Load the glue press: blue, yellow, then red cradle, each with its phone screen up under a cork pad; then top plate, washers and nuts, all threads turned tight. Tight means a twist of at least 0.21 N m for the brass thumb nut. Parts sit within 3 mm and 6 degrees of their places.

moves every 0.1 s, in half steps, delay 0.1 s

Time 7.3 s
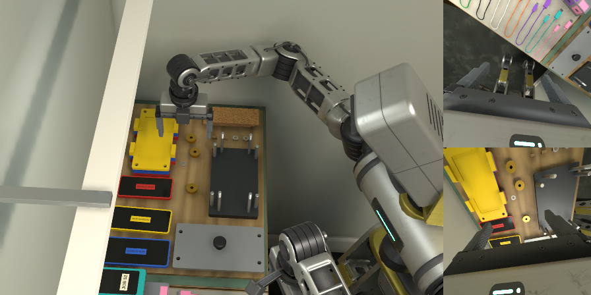C550 R486783498501600499600499496110e550744527 L540758370500600500469500595110e571718307

R430546562e460510473
R439544554e458514469
R451538541e466514472
R466530526502498502500
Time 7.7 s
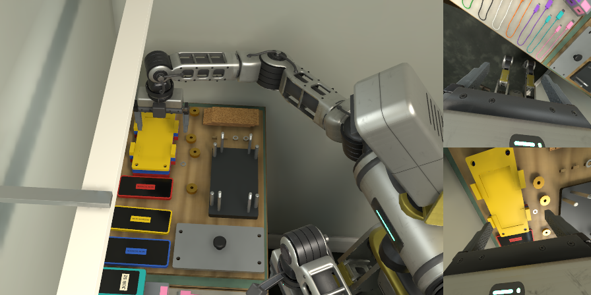C550 R471793512501600499600499496110e542747521 L540758369500600500469500595110e572718306

R479518516
hold
R496502501
hold
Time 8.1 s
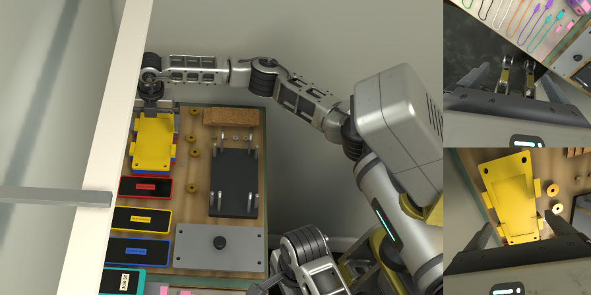C550 R466797516501600500600499497110e538748517 L540758369500600500469500595110e572718306

hold
hold
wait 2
R500508500
R500518500
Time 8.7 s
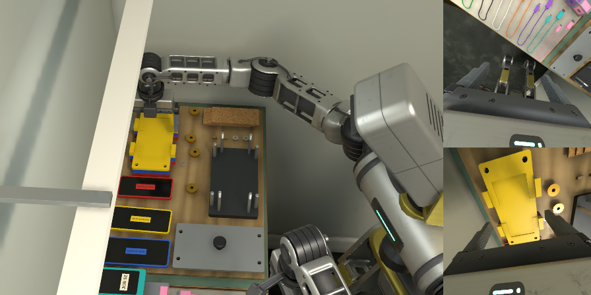C550 R466798516500600500600500497110e538748517 L540758369500600500469500595110e572718306

R500532502
R498542502
R498538500
R500530500
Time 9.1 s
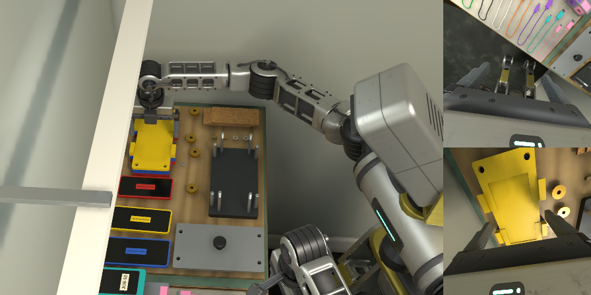C550 R465805516501600500600499496110e538750517 L540758369500600500469500595110e572718306

R500520500
R500512500
R500506500
hold
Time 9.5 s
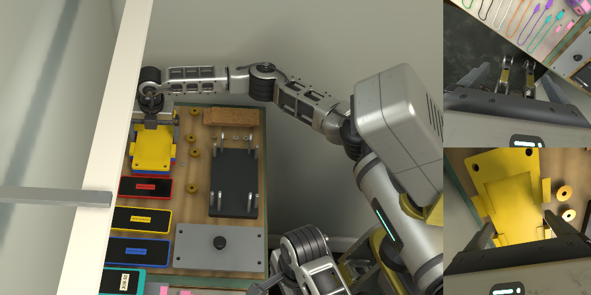C550 R465809516500600500600500496110e538752516 L540758369500600500469500595110e572718306

hold
R500500500500500500460
R500500500500500500460
R500498500500500500460
R500498500500500500490
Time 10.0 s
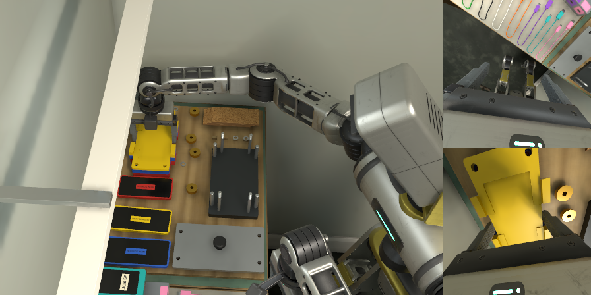C550 R466809516500600500600500496099e538752516 L540758369500600500469500595110e572718306

R500500500500500500490
R500500500500500500490
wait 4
R500492500
R500484500
R504478497
R508476490
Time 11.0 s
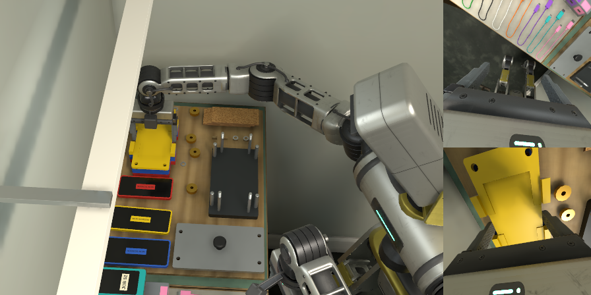C550 R465808516501600500600499497099e538751516 L540758369500600500469500595110e572718306

R520472474
R531468456
R544466439
R552468428
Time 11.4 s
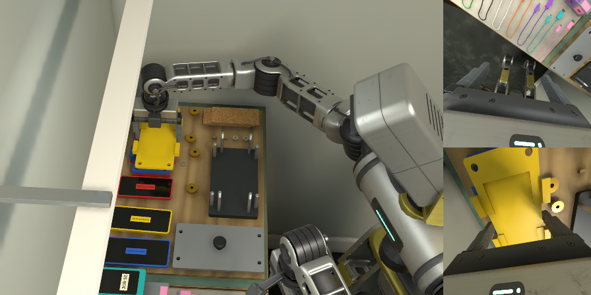C550 R470802511500600500600500496099e541749520 L540758369500600500469500595110e572718306

R557470423
R558472418
R558476418
R558478418
